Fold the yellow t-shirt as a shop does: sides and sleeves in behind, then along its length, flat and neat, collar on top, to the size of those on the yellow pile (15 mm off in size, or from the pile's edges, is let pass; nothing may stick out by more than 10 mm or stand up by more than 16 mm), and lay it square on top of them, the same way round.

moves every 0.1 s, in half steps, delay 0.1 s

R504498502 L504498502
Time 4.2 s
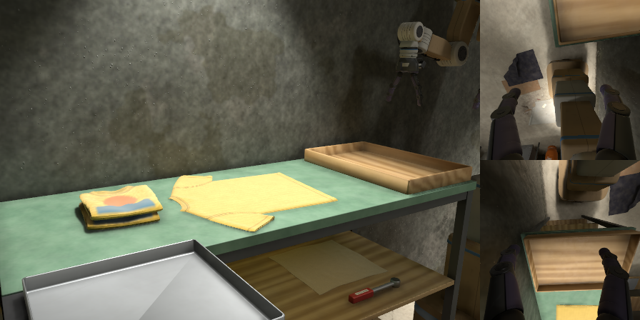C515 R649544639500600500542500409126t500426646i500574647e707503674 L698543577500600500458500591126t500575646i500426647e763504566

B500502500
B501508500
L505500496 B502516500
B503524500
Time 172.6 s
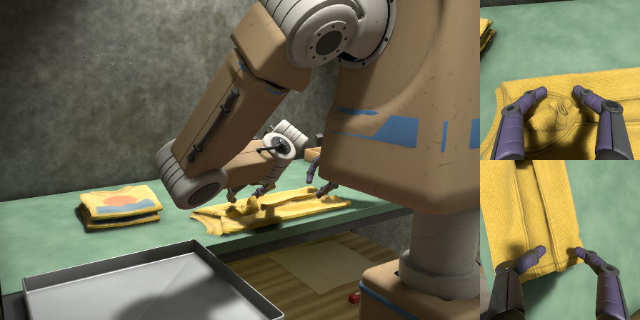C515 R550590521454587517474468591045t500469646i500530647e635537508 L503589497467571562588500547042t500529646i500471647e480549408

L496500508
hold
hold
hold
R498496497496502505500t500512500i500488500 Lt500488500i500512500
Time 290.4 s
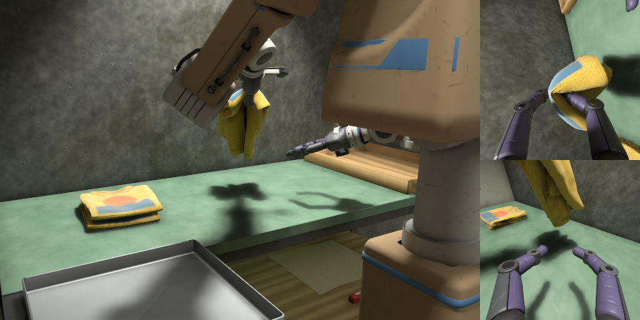C515 R537567525416534542544500590040t500471646i500528647e634546453 L504531531494551586508586450002t500506647i500488647e483520421

hold
hold
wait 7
Re514498519
Re537496540
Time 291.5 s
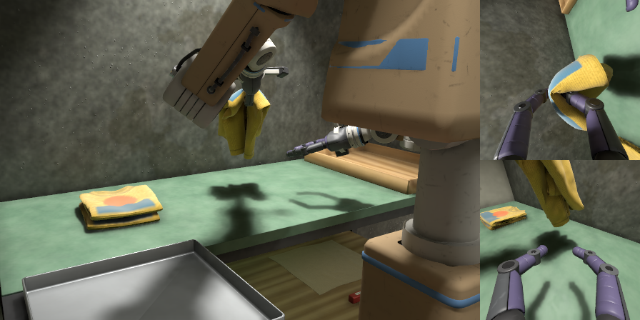C515 R537567525416534542544500590040t500471646i500528647e634546453 L504531531494551586508586450002t500506647i500488647e483520421

Re546492556
Re545488561
Re542484564
Re536480566
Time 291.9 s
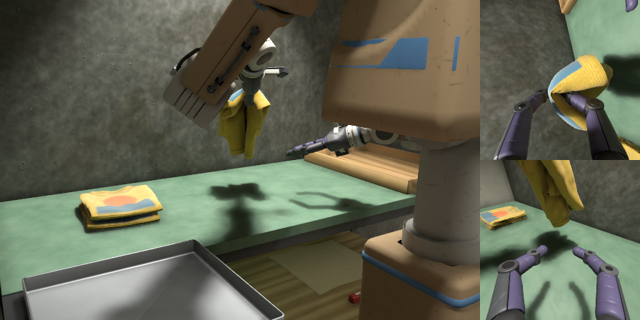C515 R537567525416535542544500590040t500471646i500528647e643544463 L504531531494551586508586450002t500506647i500488647e483520421

Re528476566
Re522472563
Re516470563
Re509468560
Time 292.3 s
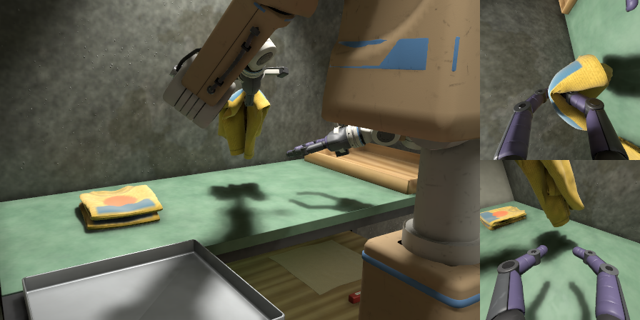C515 R537567525416534542544500590040t500471646i500528647e650539477 L504531531494551586508586450002t500506647i500488647e483520421

Re504464559
Rt500499500i500501500e498462556
R496498498501504502500t500497500i500502500e489478535
R488498497502508503500
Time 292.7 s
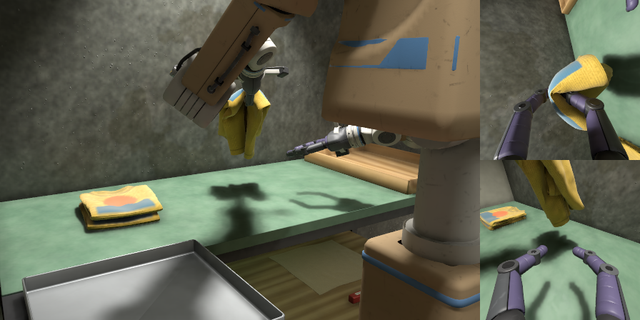C515 R537567525416534542544500590041t500471646i500529647e651532489 L504531531494551586508586450002t500506647i500488647e483520421

R476498495504512505500i500502500
R466500495504514505500
R455500496504514505500
R447500499505516506500
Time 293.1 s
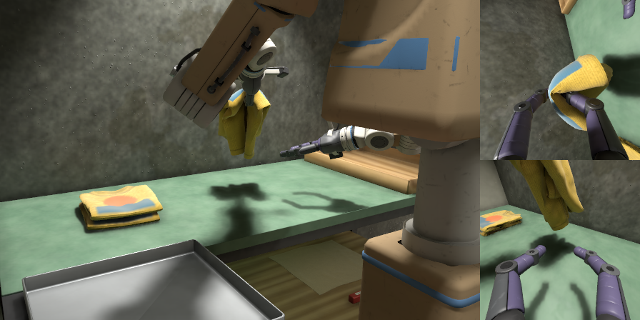C515 R532567525418531549551500586045t500469646i500531647e645534487 L504531531494551586508586450002t500506647i500488647e483520421

R448500501504516505500
R450500499504514505500
R457498502504514505500
R465498506504514505500
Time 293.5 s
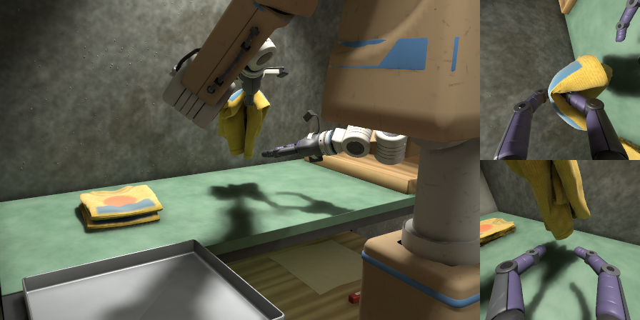C515 R521568526423526558560500580046t500469646i500531647e630537481 L504531531494551586508586450002t500506647i500488647e483520421

R473500510504512505500
R482500513
R485500516501504502500
R485502521500504500500
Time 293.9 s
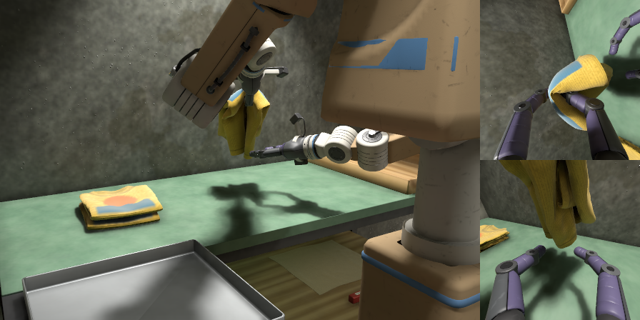C515 R515568528427522564566500575046t500469646i500531647e619537476 L504531531494551586508586450002t500506647i500488647e483520421

R485502521
R487500519500502500500
R489500518501504502500
R489500515
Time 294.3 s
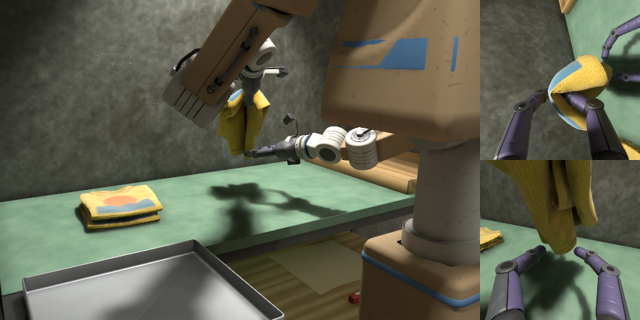C515 R511569533428522566568500574046t500469646i500531647e613535476 L504531531494551586508586450002t500506647i500488647e483520421

R491498511500502500500
R498498507500502500500
R500498503
hold
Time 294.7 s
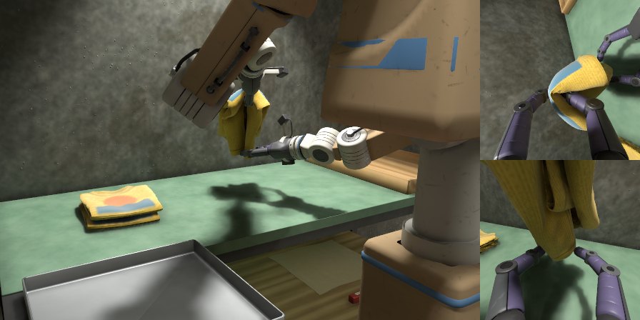C515 R509570536429521567569500572046t500469646i500531647e608533475 L504531531494551586508586450002t500506647i500488647e483520421

hold
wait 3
R504496499
hold
hold
